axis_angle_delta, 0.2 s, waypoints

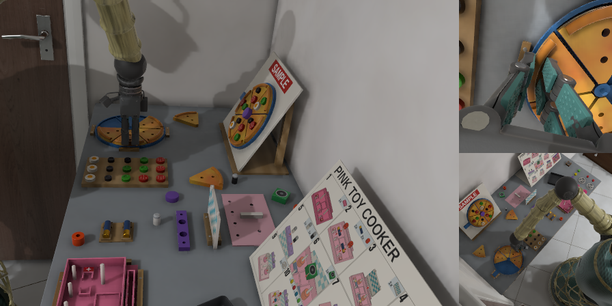R 641 20 35, -1 0 -100, 34 94 -1, 14. Camera 280 -1102 683, 47 73 -50, 87 -48 11

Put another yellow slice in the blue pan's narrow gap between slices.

position: -0.1 0.0 0.1; gripper: 2.0
